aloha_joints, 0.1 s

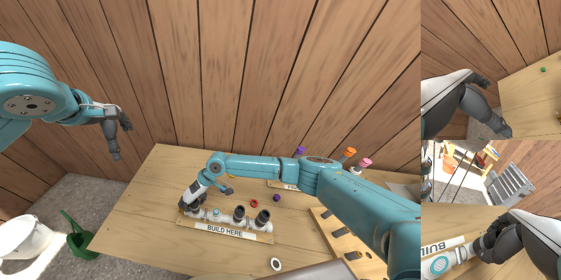R joints 58 23 -84 90 83 -55 -47, 366 5 126, 0 -1 -100, -26 97 -1, 44, tips 15 17 124, 21 76 126, 4 76 125. L joints 79 41 -52 127 59 -109 67, 440 172 439, 0 0 -100, -100 0 0, 96, tips 15 12 123, 21 -106 124, 4 -106 125. Torso joints 399. Base. Camera 122 -15 701, 72 -13 -68, -17 -98 0
[1.375, 0.723, -0.899, 2.210, 1.026, -1.911, 1.164, 1.00, 0.015, 0.012, 0.123, 0.021, -0.106, 0.124, 0.004, -0.106, 0.125, 1.021, 0.406, -1.466, 1.579, 1.457, -0.956, -0.820, 0.46, 0.015, 0.017, 0.124, 0.021, 0.076, 0.126, 0.004, 0.076, 0.125, 0.399, 0.000, 0.000, 0.000]

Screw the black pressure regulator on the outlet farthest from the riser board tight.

[1.374, 0.723, -0.898, 2.210, 1.027, -1.910, 1.163, 1.00, 0.015, 0.012, 0.123, 0.021, -0.106, 0.124, 0.004, -0.106, 0.125, 1.073, 0.261, -1.464, 1.332, 1.692, -1.224, -1.376, 0.46, 0.015, 0.017, 0.124, 0.021, 0.076, 0.126, 0.004, 0.076, 0.125, 0.399, 0.000, 0.000, 0.000]
